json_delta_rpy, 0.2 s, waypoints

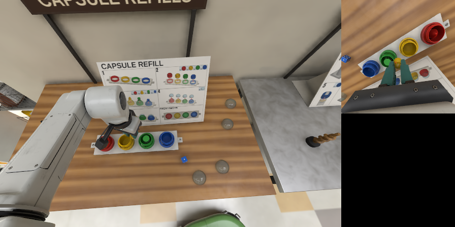R 714 277 110, 0 0 -100, 53 85 0, 18. Base. Head -15 62. Camera 504 179 608, 45 -12 -88, -26 -97 0

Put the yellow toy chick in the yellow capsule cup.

{"arm": {"position": {"x": 3.2, "y": 38.7, "z": -9.4}, "rotation": {"roll": 0.0, "pitch": 0.0, "yaw": -5.5}, "grip": 0.13}, "base": {"forward": 0.2, "left": 0.0, "turn_left": 0.0}, "head": {"pan": 0.0, "tilt": -0.1}}
